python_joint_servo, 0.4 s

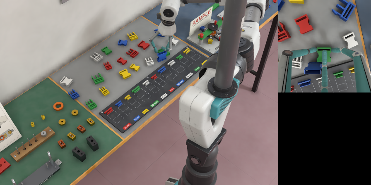R joints 79 78 -89 100 -101 74 -12, 484 -427 15, 11 -5 -99, -81 -58 -6, 42, tips 0 -35 199, 27 16 200, 14 -8 183. Torso joints 348. Camera -310 765 1362, 41 -51 -76, -79 -61 -1
arm.servo_j([1.378, 1.355, -1.560, 1.740, -1.756, 1.285, -0.201])
arm.gripper.move(0.042)
arm.move_thumb(0.000, -0.035, 0.199)
arm.move_index(0.027, 0.016, 0.200)
arm.move_middle(0.014, -0.008, 0.183)
torso.move(0.348)

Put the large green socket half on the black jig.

arm.servo_j([1.374, 1.355, -1.562, 1.740, -1.758, 1.279, -0.200])
arm.gripper.move(0.025)
arm.move_thumb(0.000, -0.029, 0.199)
arm.move_index(0.024, 0.014, 0.199)
arm.move_middle(0.013, -0.008, 0.183)
